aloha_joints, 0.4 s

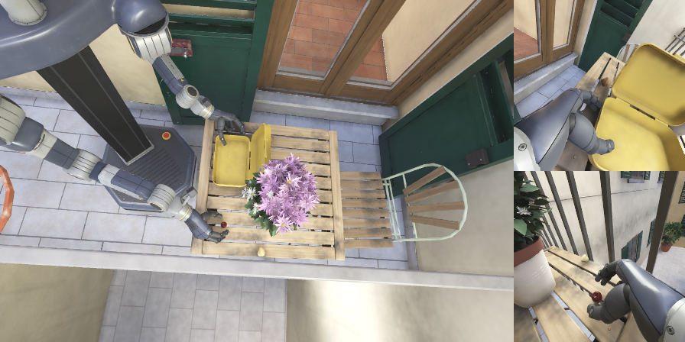R joints -39 16 13 79 -15 -34 69, 574 66 734, 35 64 -68, 92 -38 10, 47, tips 15 16 124, 24 78 125, 6 78 125, -10 40 66, -21 39 59. L joints -13 -48 15 119 -47 -28 146, 337 320 728, 81 -23 -53, -19 -97 14, 67, tips 16 -5 124, 24 -87 125, 6 -87 125, -10 -40 65, -22 -40 59. Torso joints 483. Camera 661 -7 1710, -15 30 -94, 66 74 13
[-0.234, -0.846, 0.257, 2.072, -0.821, -0.482, 2.557, 0.70, 0.016, -0.005, 0.124, 0.024, -0.087, 0.125, 0.006, -0.087, 0.125, -0.010, -0.040, 0.065, -0.022, -0.040, 0.059, -0.686, 0.284, 0.230, 1.375, -0.270, -0.598, 1.205, 0.49, 0.015, 0.016, 0.124, 0.024, 0.078, 0.125, 0.006, 0.078, 0.125, -0.010, 0.040, 0.066, -0.021, 0.039, 0.059, 0.483]

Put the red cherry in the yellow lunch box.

[-0.234, -0.846, 0.257, 2.071, -0.822, -0.481, 2.557, 0.70, 0.015, -0.004, 0.124, 0.023, -0.086, 0.125, 0.006, -0.087, 0.125, -0.010, -0.040, 0.065, -0.021, -0.040, 0.058, -0.695, 0.297, 0.237, 1.300, -0.309, -0.538, 1.244, 0.36, 0.015, 0.021, 0.124, 0.024, 0.070, 0.125, 0.006, 0.070, 0.125, -0.010, 0.040, 0.066, -0.021, 0.040, 0.059, 0.483]
